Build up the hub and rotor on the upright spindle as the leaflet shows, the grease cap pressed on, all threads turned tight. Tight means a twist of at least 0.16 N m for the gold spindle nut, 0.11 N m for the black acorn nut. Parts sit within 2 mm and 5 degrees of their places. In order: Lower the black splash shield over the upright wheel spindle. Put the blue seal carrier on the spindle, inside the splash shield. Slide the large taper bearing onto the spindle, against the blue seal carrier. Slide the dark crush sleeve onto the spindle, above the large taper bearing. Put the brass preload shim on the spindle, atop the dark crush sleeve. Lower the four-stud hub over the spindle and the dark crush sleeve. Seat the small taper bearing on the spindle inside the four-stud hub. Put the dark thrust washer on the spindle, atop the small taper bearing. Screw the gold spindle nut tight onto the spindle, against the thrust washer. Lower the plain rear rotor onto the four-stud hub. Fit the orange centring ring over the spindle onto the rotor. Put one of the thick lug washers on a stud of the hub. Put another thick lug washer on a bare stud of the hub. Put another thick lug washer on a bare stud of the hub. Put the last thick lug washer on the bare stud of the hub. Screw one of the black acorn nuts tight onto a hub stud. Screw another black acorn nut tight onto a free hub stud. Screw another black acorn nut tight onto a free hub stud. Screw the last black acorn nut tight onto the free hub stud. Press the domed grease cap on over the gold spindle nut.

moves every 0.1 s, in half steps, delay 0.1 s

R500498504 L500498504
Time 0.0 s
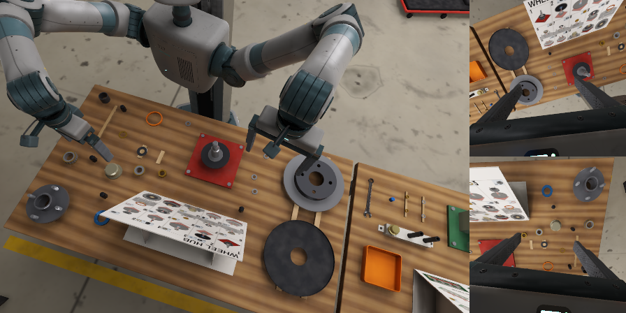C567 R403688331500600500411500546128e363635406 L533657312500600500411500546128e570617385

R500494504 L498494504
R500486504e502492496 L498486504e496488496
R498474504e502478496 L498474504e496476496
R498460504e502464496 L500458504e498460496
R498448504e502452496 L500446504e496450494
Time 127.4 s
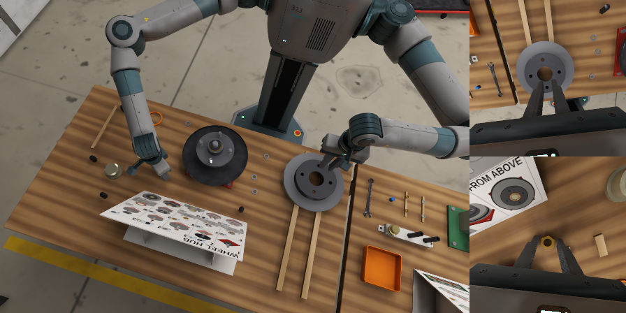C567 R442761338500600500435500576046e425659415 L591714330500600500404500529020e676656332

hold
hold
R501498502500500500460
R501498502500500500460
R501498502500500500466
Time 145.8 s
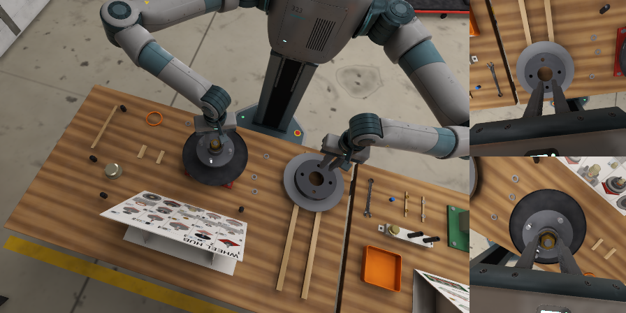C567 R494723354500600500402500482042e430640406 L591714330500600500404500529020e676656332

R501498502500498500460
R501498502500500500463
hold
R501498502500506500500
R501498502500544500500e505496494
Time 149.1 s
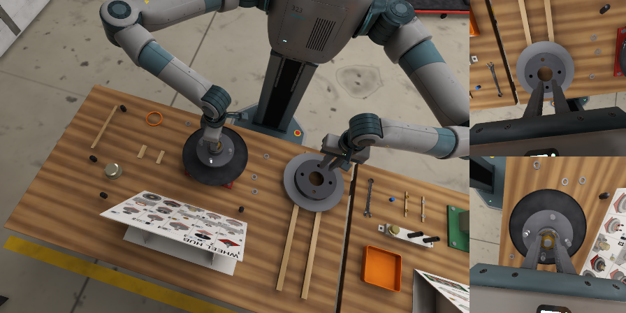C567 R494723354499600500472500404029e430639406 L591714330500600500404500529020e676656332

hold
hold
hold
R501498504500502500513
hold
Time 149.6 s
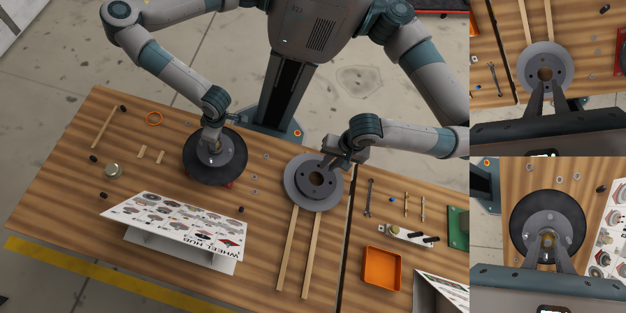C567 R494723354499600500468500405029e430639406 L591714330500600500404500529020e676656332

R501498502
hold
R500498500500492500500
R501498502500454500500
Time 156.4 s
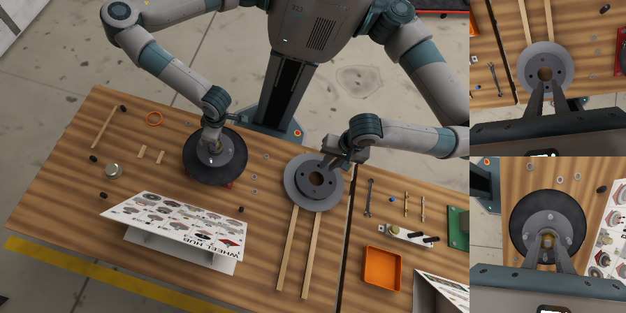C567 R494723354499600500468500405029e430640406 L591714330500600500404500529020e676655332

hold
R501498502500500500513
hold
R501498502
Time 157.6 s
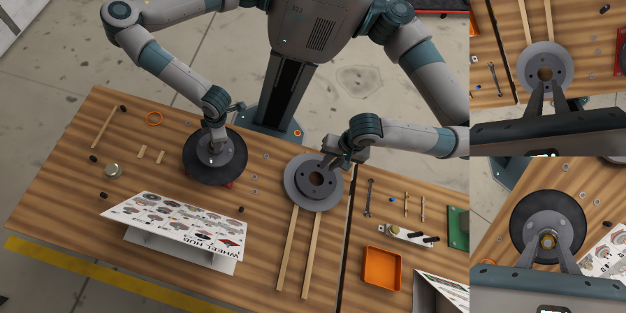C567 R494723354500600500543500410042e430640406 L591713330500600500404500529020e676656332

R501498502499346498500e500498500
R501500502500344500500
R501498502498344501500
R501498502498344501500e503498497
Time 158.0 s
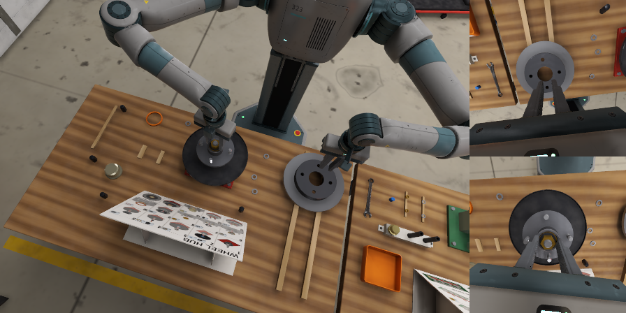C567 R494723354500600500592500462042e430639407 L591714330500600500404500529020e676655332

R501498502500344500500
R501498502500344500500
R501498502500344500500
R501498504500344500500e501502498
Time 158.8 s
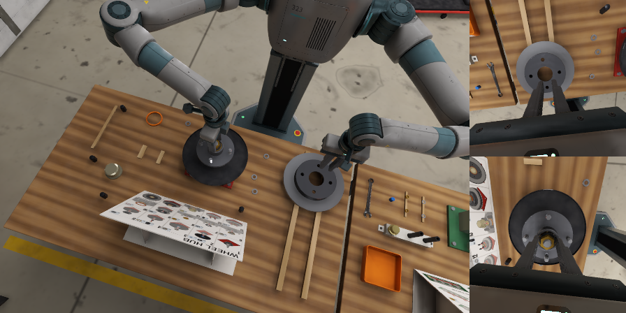C567 R495723354500600500518500598042e430640407 L591714330500600500404500529020e676655332

R501498502500346500500
R501498502500352500500
R501498502500390500500
R501498502
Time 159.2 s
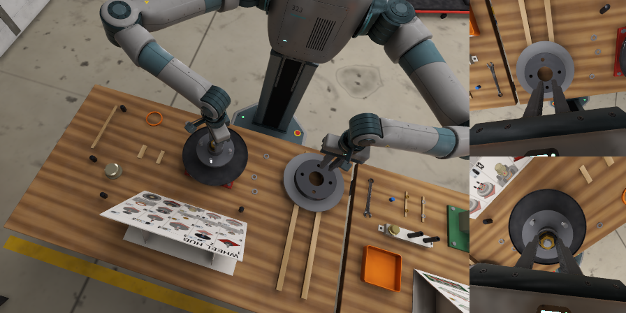C567 R495723354500600500444500583042e430640407 L591714330500600500404500529020e676656332

R501498502500472500500
R501498502500490500460
R501498502500498500460
R501498502500500500460
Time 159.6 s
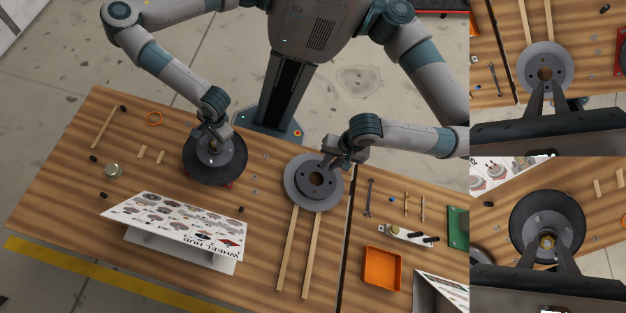C567 R495723354500600501434500575029e430640406 L591714330500600500404500529020e676656332

hold
R501498504500508500500
R501498504500546500500e505498494
R501500504500592500500
R501500504500628500500e503494497
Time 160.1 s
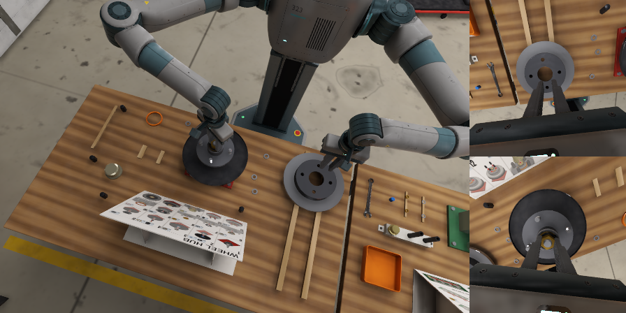C567 R495723354500600500439500579029e430640406 L591714330500600500404500529020e676655332

R501500504500646500500
R501500504500652500500
R501500504500654500500
R501500504500654500500e501502498
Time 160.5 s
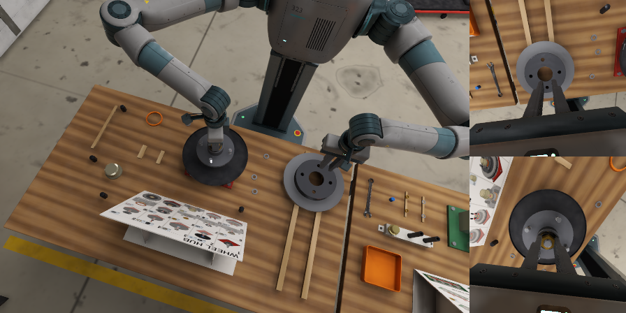C567 R495723354500600500516500599029e430639407 L591714330500600500404500529020e676656332

R501500504500656500500
R501500504500656500500
R501500504500656500500e501500498
R501500504500656500500
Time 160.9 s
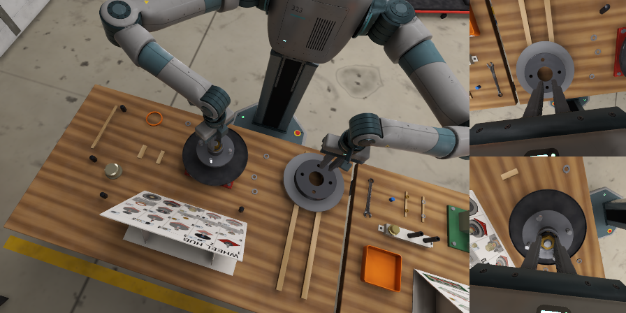C567 R495723353500600500578500563029e430639407 L591714330500600500404500529020e676656332

R501500504500656500500
R501500504500656500500e501500498
R501500504500656500500
R501500504500656500500
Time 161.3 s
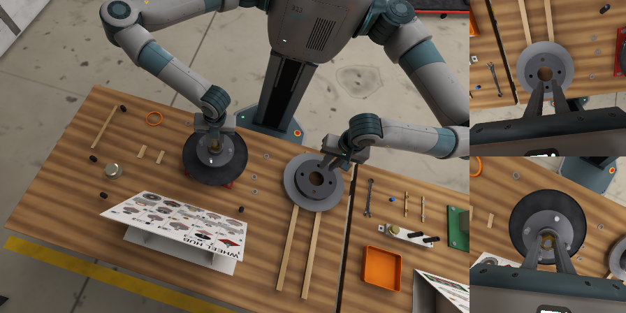C567 R495723353500600499596500474029e430639407 L591714330500600500404500529020e676656332

R501500504500654500500e503502495
R501500504500652500500
R501500504500640500500
R501500504500602500500
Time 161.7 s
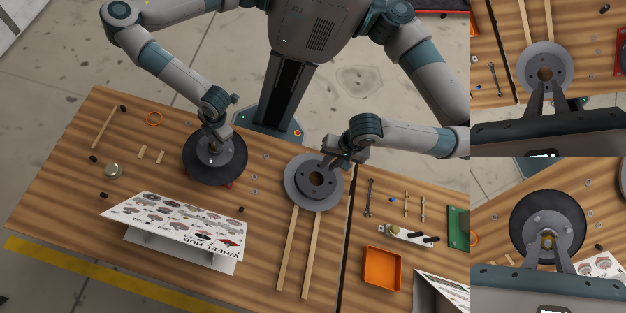C567 R494723353500600500546500411029e430639406 L591713330500600500404500529020e676655332

R501500504500560500500
hold
R501498502500514500500
hold
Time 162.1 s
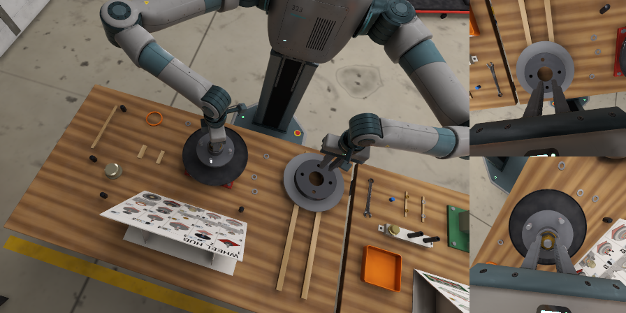C567 R495723354500600500517500401030e430640406 L591714330500600500404500529020e676655332

hold
hold
R501498502500508500510
hold
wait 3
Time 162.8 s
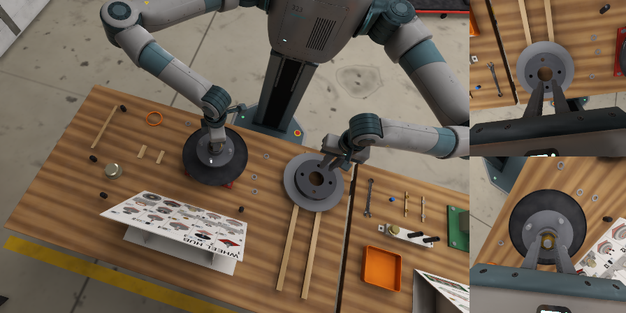C567 R495723354500600500516500401035e430640406 L591714330500600500404500529020e676655332

hold
R501496502
R501486502
R501472502
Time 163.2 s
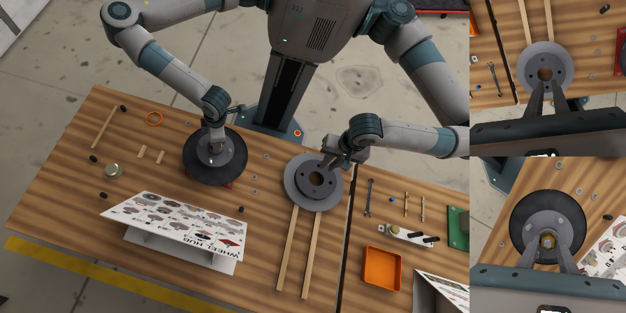C567 R495723354500600500513500401040e430640406 L591714330500600500404500529020e676655332

R501458502e502472501
R507452502 L504502501500496500540
R542468500500494500500 L524518495508474498540
R580492496499484502500 L546538486516450497540
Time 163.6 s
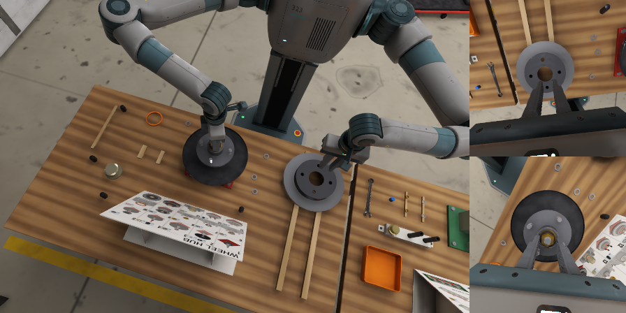C567 R495718354500600499513500401040e430636407 L591714330500600500404500529038e676656332

R609512494498456509500 L568558475522430497520
R620522491496426514540 L582570469525422501500
R622524490493404517500e596500398 L590578466526418503500
R620524491490392516500e599500405 L590580466525416505500
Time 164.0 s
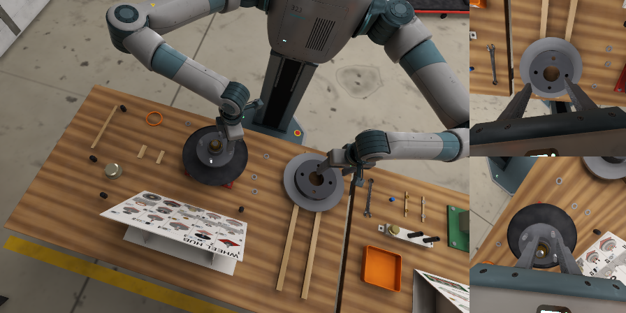C567 R510719352495600498537500407073e442636392 L601723326499599512400500493080e686662338

R619524491488388514500e592500418 L588578465525416507500
R618524489485386511500e592510426 L583576464524416509500
R620528489484388509500e587514436 L575570465523418514500
R622530488481388508500e583518443 L563562466519418515500
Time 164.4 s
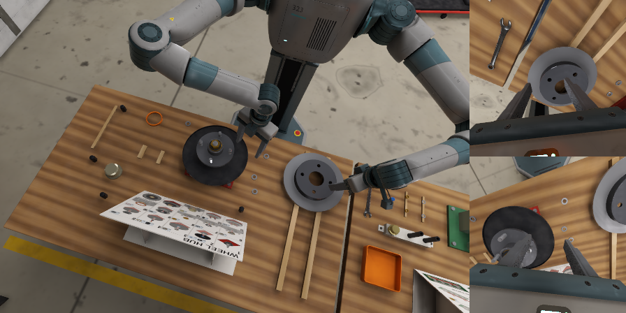C567 R529723350492599487583500445080e457636379 L615735320487596523413500450080e699666348

R622538488480388504500e575524452 L550552472518418518500
R620540489480386502500e559528461 L539536476514420519500
R615550492480386498500e550540470 L524522484510440514500
R607558495480386496500e535546479
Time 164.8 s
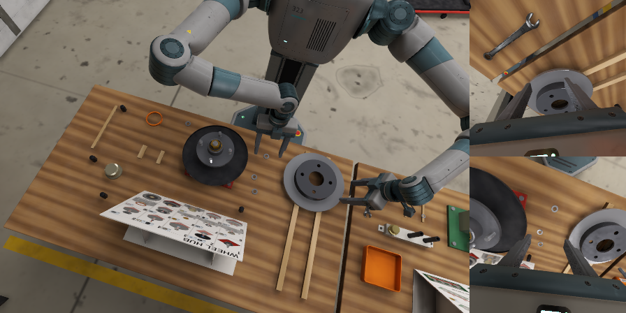C567 R548729347501597475600500502080e468639372 L623743315468592523443500418080e708668357

R591562497481386491500e514546492 L503504497501486504500
R571564499482386489500e489540503 L498498501
R551558501483388486500e471526513
R533550507485394486500e469512516
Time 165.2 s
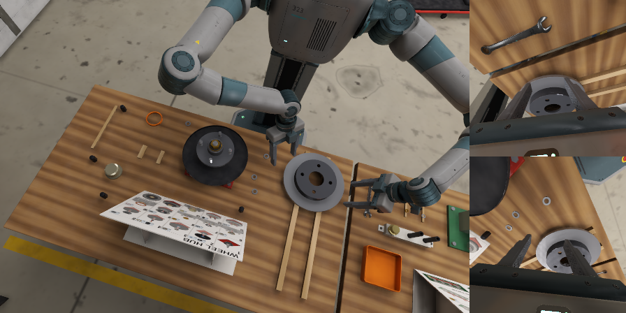C567 R562738346518594472584500554080e470644371 L624745314463591521451500413080e710668358

R518532505490422486500e475504514
R507516504493454492500
hold
hold
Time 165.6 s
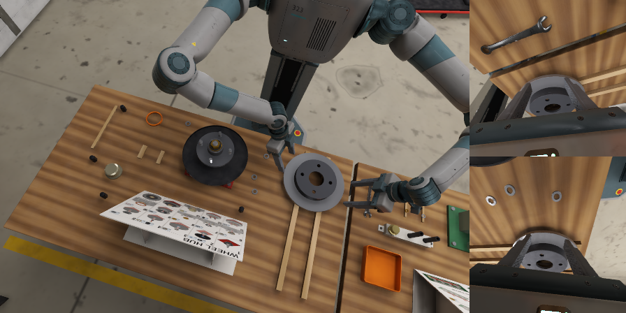C567 R566744347536591479551500586080e466646372 L624745315463591521451500413080e710668359

hold
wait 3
R497500503 L497498503
R497500505
L497498503
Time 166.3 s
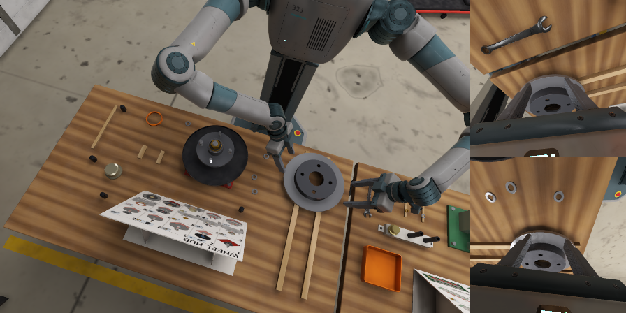C567 R566744347537590479548500588080e466646373 L624745314463591521451500413080e710668358

hold
hold
R499498502
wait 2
R497520503 L499520502
R496544501 L499542502
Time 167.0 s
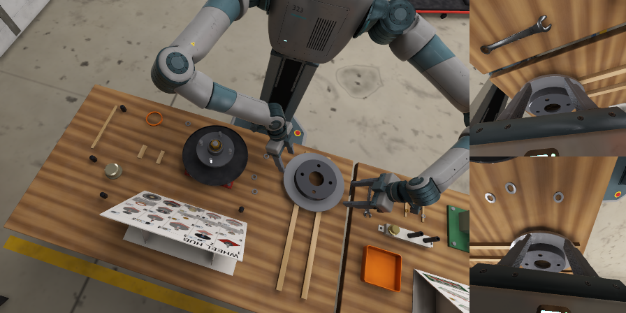C567 R566745347537590479548500588080e465646373 L624745314463591521451500413080e710668358

R496560501 L499558502
R496560501e508544498 L500558500
R498550501e508536498 L500552500
R499542502 L499542502
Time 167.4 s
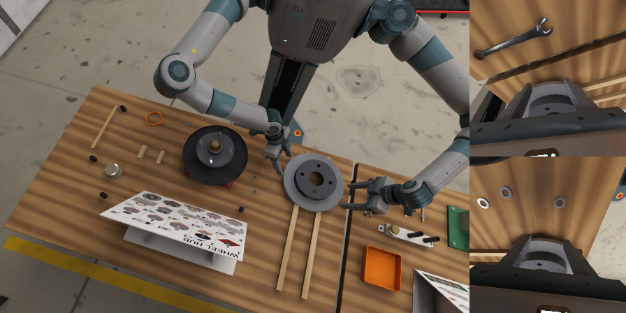C567 R566753347537590480548500588080e466653373 L624753314463591521451500413080e709671358

R499534504 L499532504
R499526504 L499526502
R499516502500500500500
hold
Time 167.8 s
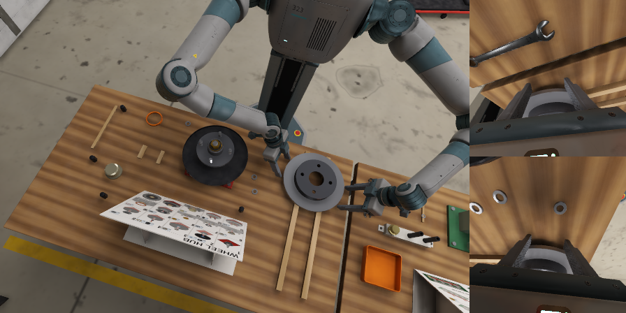C567 R566759347537590479548500588080e466657373 L624759314463591521451500413080e708674358

hold
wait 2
R506498498 L492498507
R513498496 L485498511
R517498493 L481498512
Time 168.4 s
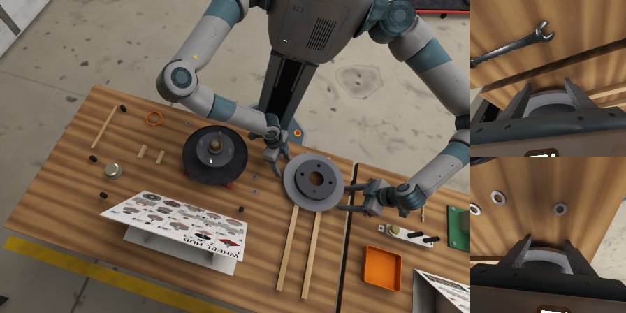C567 R566760346537591480548500588080e467658373 L623759315463591521451500413080e707674358

R517498493 L481498512
R515498493 L483498512
R515498493 L481498512
R517496493
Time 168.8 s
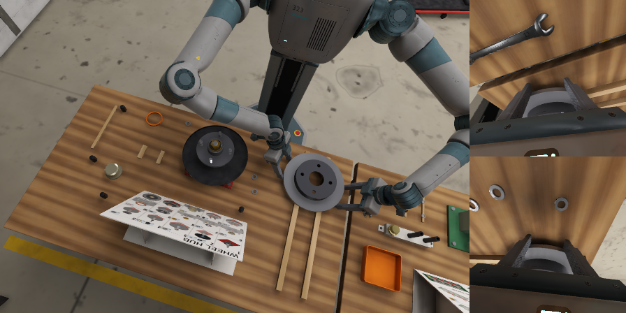C567 R568760345537591480548500587080e469658372 L622760315464591520451500413080e707675357

R515490493 L481492512
R515462493e508472493 L479464513
R513428494e501448496 L477430513
R507392496e491418499 L471394513
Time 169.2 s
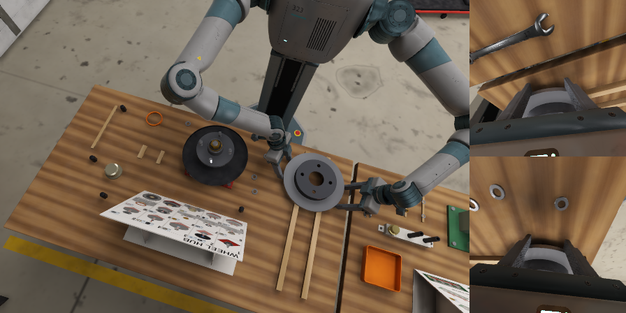C567 R568760345535592481548499588080e470656371 L622759316465592520452501412080e707674357

R500364500 L463366515502500506500
R489358505 L452360521
R479362506e458402527 L442364524e489462478
R466370504e449406538 L429372522e479466471
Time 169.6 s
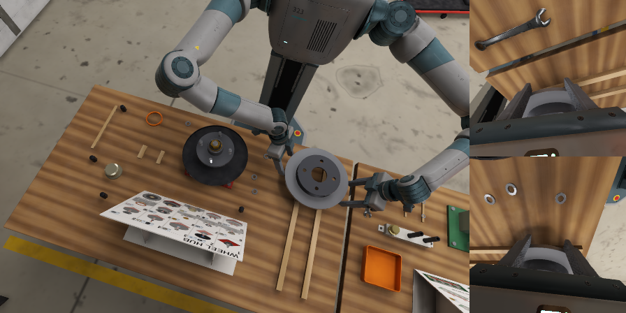C567 R566745346534592482548499588080e468644372 L620745316466592519452501412080e708669357

R456378505e440408550 L417380523
R442386509e429422561 L406390527
R431396515e422430572 L395398532
R422406518e414446581 L383408535
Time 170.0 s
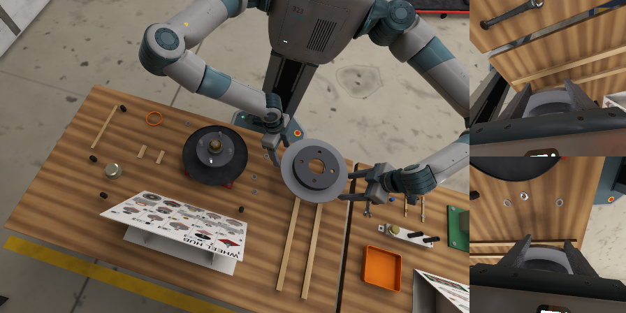C567 R557729347534592482548499588080e459630378 L611729318467592519452501412080e705664353

R413418518e410458588 L376418538
R408430520e408472595 L371430537503500510500
R405438518e409480601 L367438538
R403444519e409490607 L365446539
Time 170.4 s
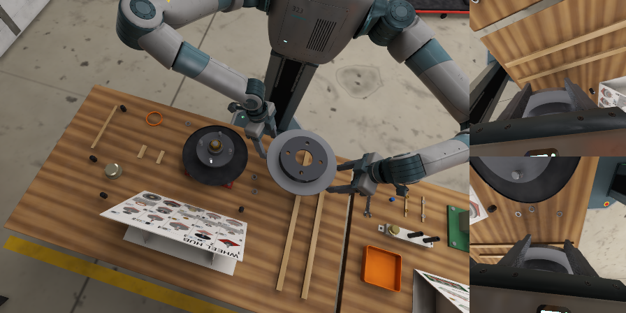C567 R539718352534592482548499588080e442621395 L594718322467592519452501412080e693662343

R401448520e414496610 L365448539
R400450522e418502615 L364450539
R400452522e426506614 L362450540
R400452522 L364450539
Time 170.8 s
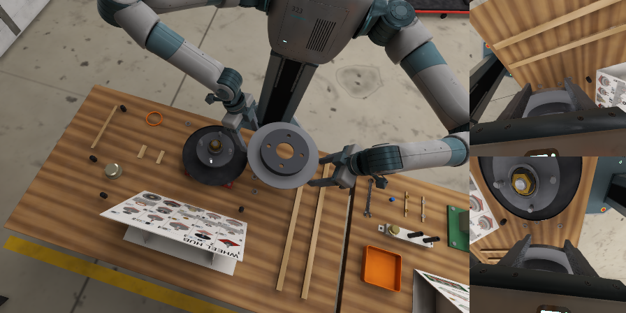C567 R522713356534592483548499588080e430620413 L576713326467592519452501412081e678661334

R399452520 L364450539
R401452520 L364450539
R401454520 L364452541
R401456520492498494500e457526611 L364454541
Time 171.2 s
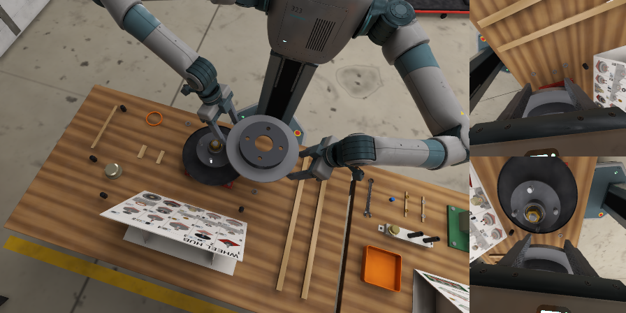C567 R503709360535592483548498588081e420623431 L558709330467593519452501412081e662659328

R401460520e464524607 L364458541
R400468520 L364466541
R402478521 L364476541
R406496520 L369494542503500511500e383506492
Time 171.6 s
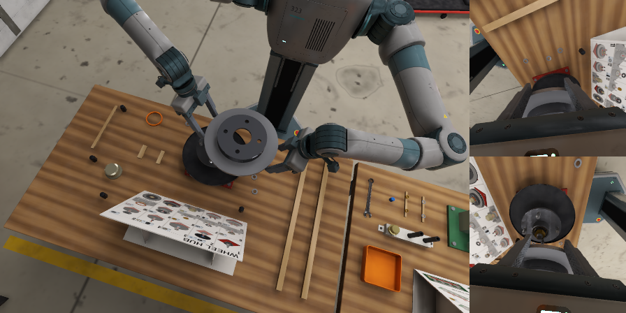C567 R487706363535592483548498588081e416626444 L542706334467593519453501412081e648658325

R415516517 L378512539
R439536512 L402534534
R464548507 L429544528
R492542500 L454540522
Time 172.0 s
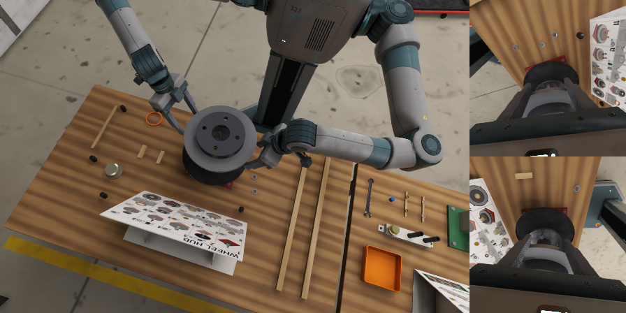C567 R469712368535592483547498588081e413634457 L524712338467593518453501412081e631661324

R510530497 L472528517
R517522495 L482520516
R519522494e500508487 L484520515
R519526494e501510483 L484524515
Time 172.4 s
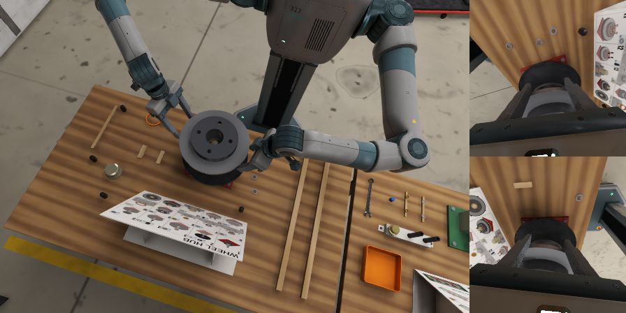C567 R467719368535592483548499588081e412636457 L521719338467592519453501412081e629665325

R519530494e501508483 L484528515
R519530494e501512483 L484526515
R521526494e501520483 L484524515
R521518494e500524487 L486516515
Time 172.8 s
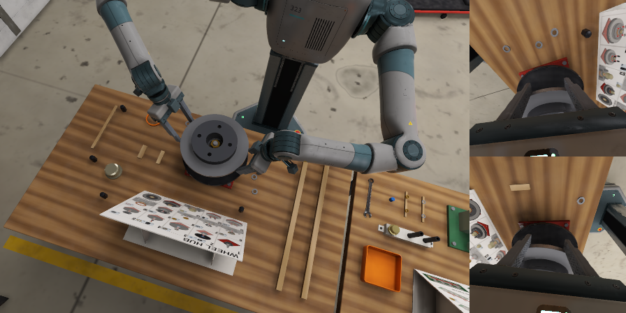C567 R467727368535592483548499588081e412638456 L521727339467592519453501412081e630669326

R521510494e500524492 L485510513
R520500492e499520496 L485500513
R520492492e501512491 L483492513
hold
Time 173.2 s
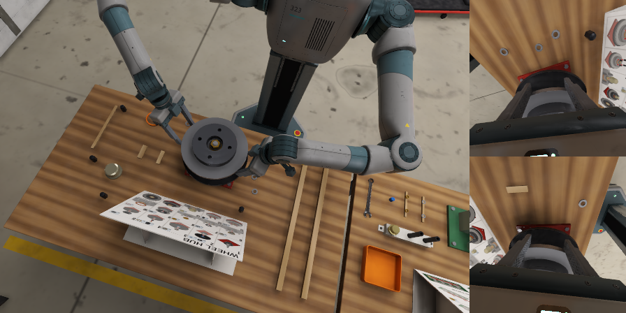C567 R467733368535592483548499588081e412641455 L521733339467592519452501412081e630673327

hold
hold
hold
R525478492 L488474514
R527480492 L490476514
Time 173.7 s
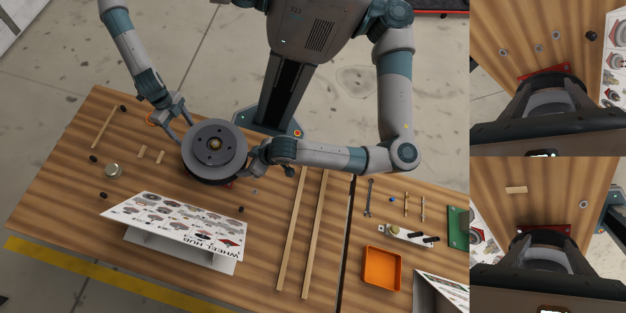C567 R467734368535592483548499588081e412641454 L521734339467592519453501412081e630674327

R527486492 L490482514
R525494492 L488490514
R523504493 L485502513
R521512494 L483510513
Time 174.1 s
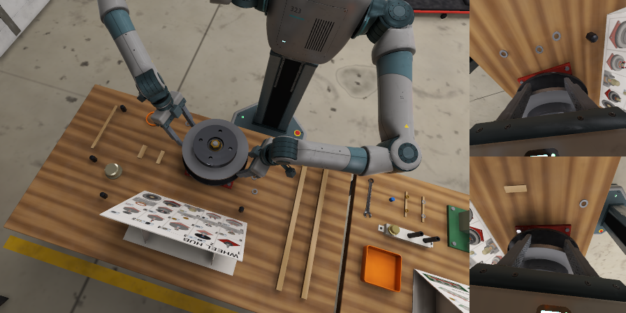C567 R467735368535592482548499588081e412642454 L522736339467592519452500412081e630675327

R521520494 L483518513
R521522494 L483520513e492520507
R520516492 L483514513e494518506
R520508492 L485506513
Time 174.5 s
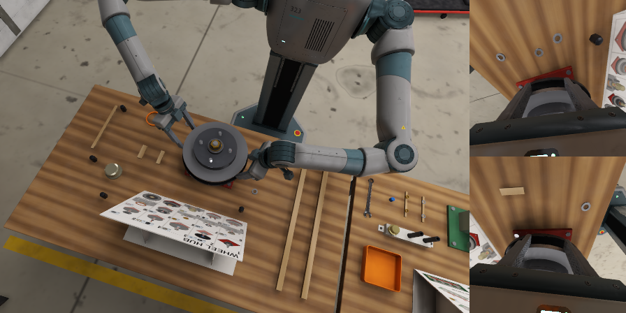C567 R467741368535592482548499588081e412644452 L522741339467592519452501412081e630677328

R520498492 L485496513
L486490515
R521490494
hold
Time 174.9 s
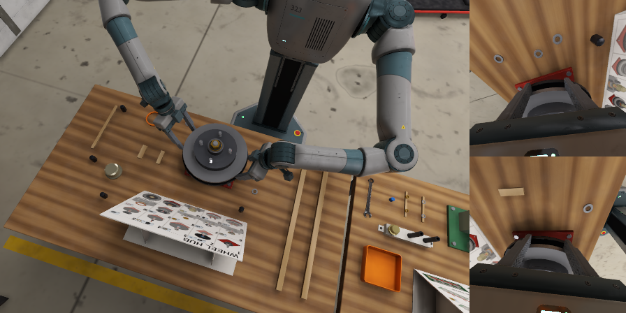C567 R467743368535592481548500588081e412645452 L522743339465592518452499412081e631678328

hold
R510488499 L495490510
R501488504 L506488505
R491486511 L516488497
R482482516 L525484492
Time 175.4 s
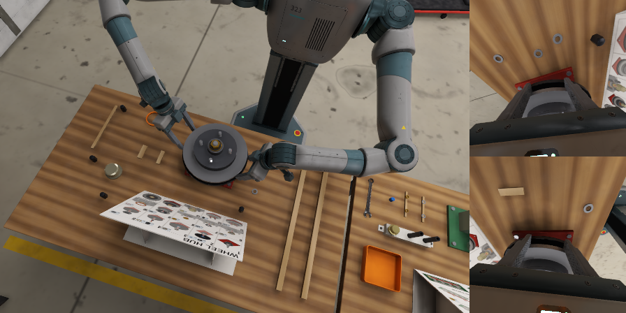C567 R467742368536591480547500588080e412645453 L522742339464591519452500412080e632679328

R478470517499500498500 L529470491
R483458513502500501500 L522458491499500498500
R486452508508500514500 L518450490493500485500
R486450508515500529500 L518450490485500471500
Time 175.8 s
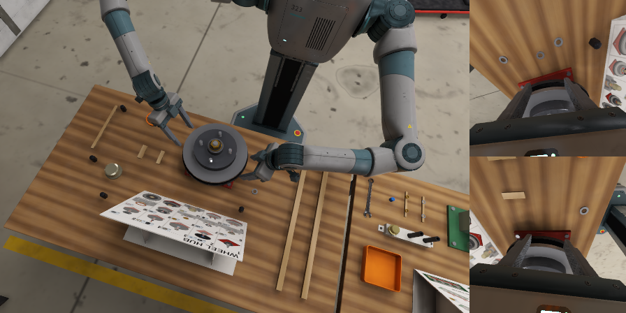C567 R464737371536592481547500588080e412644458 L526737337465592519453500412080e635676327

R484446509520500540500e510450443 L520446492480500460500
R481442512524500545500e515440426 L522442491476500455500
R479436513525500547500e520432421 L524438491475500453500
R474442518524500545500e522438427 L533438490476500455500
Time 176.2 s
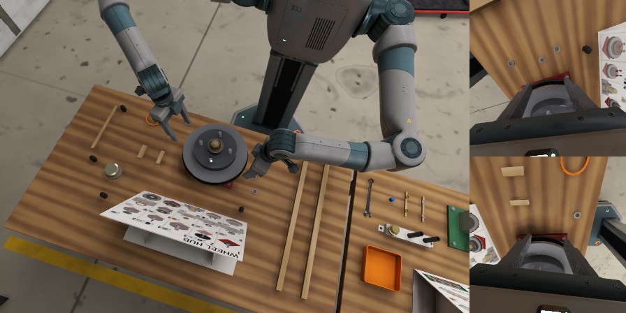C567 R461729372515599492547499588080e413636449 L529729335485599508453500412080e623663325

R456476534517500535500e506482477 L562450490481502466500
R434518558e492526534 L599464489488504481500
R414552576 L629478490495512491500
R405568587501500504508 L644484492499520496500e628486495
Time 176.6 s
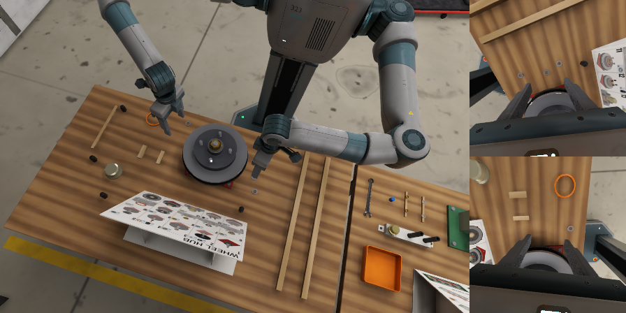C567 R452729379501600500547500588080e413636451 L541723333500600500451500413080e626654324

R403576588 L648488493499528498500e642484501
R403578588e491558607 L650488492500530500500
R406574583 L650490492500532500500
R413566579 L650490492502532499500
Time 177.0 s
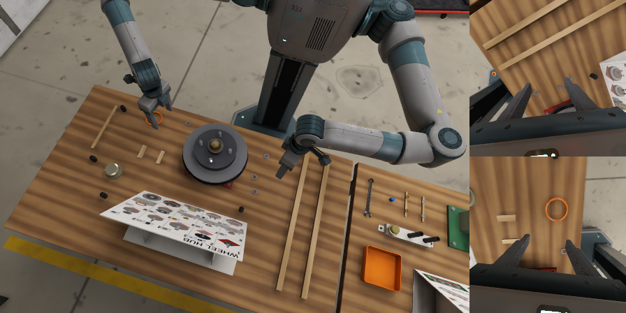C567 R437741392501600500547500588088e411645469 L563721332500600499438499422080e648652324

R426556566 L640490493501532498500
R443542553 L627490493501532498500
R464526534 L607492495501532498500
L586494495500530500500
